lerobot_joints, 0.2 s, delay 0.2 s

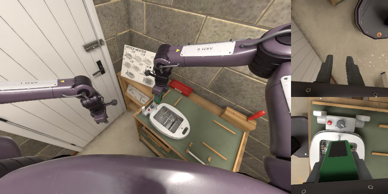R joints 107 13 -118 88 -67 18 100, 501 -41 236, 0 0 -100, 90 -43 0, 42. L joints 102 64 -125 124 -67 -8 76, 357 268 161, -1 0 -100, -94 -35 1, 24. Torso joints 929. Base. Head 5 54. Camera 128 8 740, 58 5 -81, 9 -100 0
{"right_j1.pos": 107.4, "right_j2.pos": 12.9, "right_j3.pos": -117.8, "right_j4.pos": 88.1, "right_j5.pos": -66.9, "right_j6.pos": 17.6, "right_j7.pos": 100.0, "right_grip.pos": 38, "left_j1.pos": 102.5, "left_j2.pos": 64.3, "left_j3.pos": -125.3, "left_j4.pos": 123.7, "left_j5.pos": -66.8, "left_j6.pos": -8.3, "left_j7.pos": 76.2, "left_grip.pos": 21, "t1.pos": 928.5, "forward.pos": 0.0, "left.pos": 0.0, "turn_left.pos": 0.0, "pan.pos": 4.9, "tilt.pos": 54.0}

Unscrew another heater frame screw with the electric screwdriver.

{"right_j1.pos": 111.2, "right_j2.pos": 15.9, "right_j3.pos": -116.4, "right_j4.pos": 92.5, "right_j5.pos": -68.6, "right_j6.pos": 19.4, "right_j7.pos": 100.9, "right_grip.pos": 28, "left_j1.pos": 102.5, "left_j2.pos": 64.5, "left_j3.pos": -125.4, "left_j4.pos": 124.2, "left_j5.pos": -66.9, "left_j6.pos": -8.7, "left_j7.pos": 76.4, "left_grip.pos": 21, "t1.pos": 929.1, "forward.pos": 0.0, "left.pos": 0.1, "turn_left.pos": 0.0, "pan.pos": 4.9, "tilt.pos": 53.9}
